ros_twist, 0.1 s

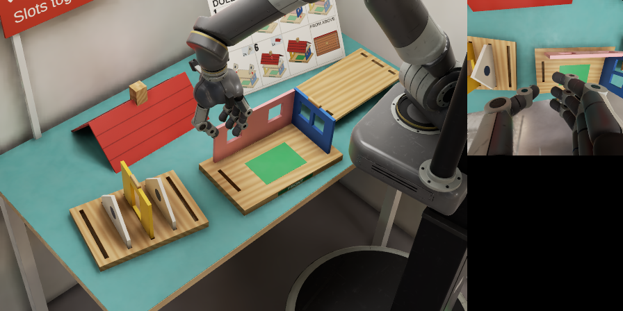R 457 242 214, -4 -12 -99, -33 -94 13, 21, tips 0 -23 176, 30 22 178, 0 21 178, -30 21 178. Camera -325 1272 1443, 41 -57 -72, -79 -61 3

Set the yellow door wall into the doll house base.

twist: {linear: {x: 0.075, y: 0.214, z: 0.002}, angular: {x: 0.00, y: 0.00, z: 0.00}}
gripper: {position: 0.022}
thumb: {thumb_x: 0.000, thumb_y: 0.000, thumb_z: 0.000}
index: {index_x: 0.000, index_y: 0.000, index_z: 0.000}
middle: {middle_x: 0.000, middle_y: 0.000, middle_z: 0.000}
ring: {ring_x: 0.000, ring_y: 0.000, ring_z: 0.000}
